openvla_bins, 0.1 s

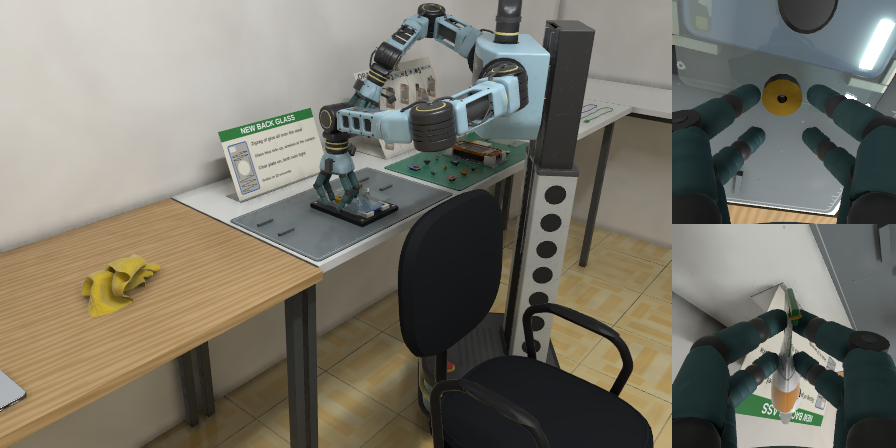R 55 -317 1925, -46 84 28, 29 44 -85, 0, tips 19 -4 129, 19 9 129, -19 13 129, -19 -11 130. L 2 -63 1621, 0 91 42, 86 21 -46, 32, tips 19 24 131, 19 -24 131, -19 -23 131, -19 23 131. Base. Camera 685, 0 -90 -43

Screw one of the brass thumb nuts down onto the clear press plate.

128 128 128 128 128 128 0 128 128 128 128 128 128 128 128 128 128 128 128 131 128 128 127 92 111 72 128 128 128 128 128 128 128 128 128 128 128 128 128 128 128
